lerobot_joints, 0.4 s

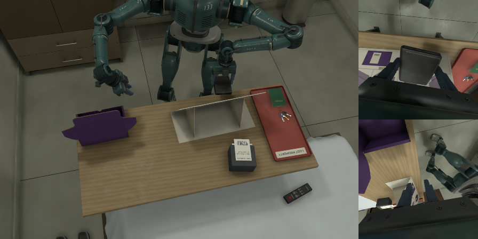R joints 91 41 -87 60 118 -99 -92, 530 -246 1009, -27 42 -87, -89 -44 7, 30. L joints 108 53 -114 138 77 -78 99, 345 194 945, 20 6 -98, -24 97 1, 87. Torso joints 395. Base. Camera 1386 91 2283, -50 -5 -86, -17 99 4
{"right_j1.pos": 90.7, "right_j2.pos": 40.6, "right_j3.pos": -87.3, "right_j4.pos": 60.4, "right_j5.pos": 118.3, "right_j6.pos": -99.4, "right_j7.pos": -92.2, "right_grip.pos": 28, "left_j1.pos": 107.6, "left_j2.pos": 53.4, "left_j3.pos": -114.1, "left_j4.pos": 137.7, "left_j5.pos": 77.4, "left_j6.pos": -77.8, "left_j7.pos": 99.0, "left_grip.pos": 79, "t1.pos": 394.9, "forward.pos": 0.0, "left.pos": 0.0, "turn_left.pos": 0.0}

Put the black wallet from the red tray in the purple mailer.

{"right_j1.pos": 90.8, "right_j2.pos": 40.6, "right_j3.pos": -87.3, "right_j4.pos": 60.4, "right_j5.pos": 118.4, "right_j6.pos": -99.5, "right_j7.pos": -92.2, "right_grip.pos": 28, "left_j1.pos": 103.9, "left_j2.pos": 27.8, "left_j3.pos": -108.3, "left_j4.pos": 121.4, "left_j5.pos": 82.9, "left_j6.pos": -78.0, "left_j7.pos": 112.3, "left_grip.pos": 70, "t1.pos": 394.2, "forward.pos": 0.0, "left.pos": -0.2, "turn_left.pos": 0.0}
